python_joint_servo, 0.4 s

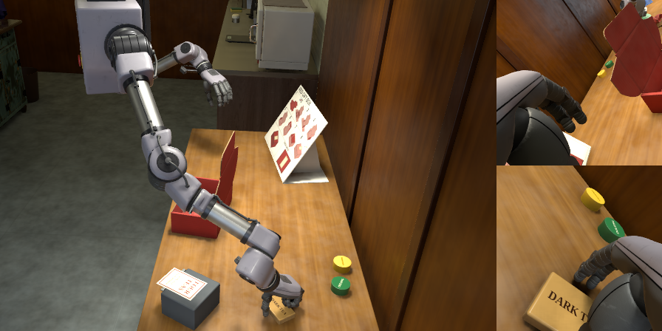R joints 3 51 45 97 -48 -72, 345 -666 800, 0 1 -100, 97 23 0, 75, tips 15 4 125, 25 93 126, 5 95 125, -11 40 65, -27 38 59. L joints -2 33 130 77 -77 -39, 401 192 1050, 12 -32 -94, -32 88 -34, 52, tips 15 -13 124, 24 -81 125, 5 -80 126, -14 -81 121, -35 -81 109. Torso joints 561. Base. Camera -89 -1523 1763, 31 82 -49, 95 -32 5
right.servo_j([0.052, 0.894, 0.793, 1.698, -0.832, -1.258])
right.gripper.move(0.075)
right.move_thumb(0.015, 0.004, 0.125)
right.move_index(0.025, 0.093, 0.126)
right.move_middle(0.005, 0.095, 0.125)
right.move_ring(-0.011, 0.040, 0.065)
right.move_little(-0.027, 0.038, 0.059)
left.servo_j([-0.039, 0.577, 2.271, 1.352, -1.346, -0.686])
left.gripper.move(0.052)
left.move_thumb(0.015, -0.013, 0.124)
left.move_index(0.024, -0.081, 0.125)
left.move_middle(0.005, -0.080, 0.126)
left.move_ring(-0.014, -0.081, 0.121)
left.move_little(-0.035, -0.081, 0.109)
torso.move(0.561)
base.move(0.000, 0.000, 0.000)

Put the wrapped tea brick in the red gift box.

right.servo_j([0.065, 0.886, 0.775, 1.691, -0.833, -1.270])
right.gripper.move(0.078)
right.move_thumb(0.015, 0.001, 0.124)
right.move_middle(0.005, 0.093, 0.125)
right.move_ring(-0.011, 0.040, 0.067)
right.move_little(-0.027, 0.038, 0.060)
left.servo_j([-0.039, 0.578, 2.270, 1.353, -1.345, -0.686])
left.move_ring(-0.014, -0.080, 0.121)
left.move_little(-0.035, -0.080, 0.109)
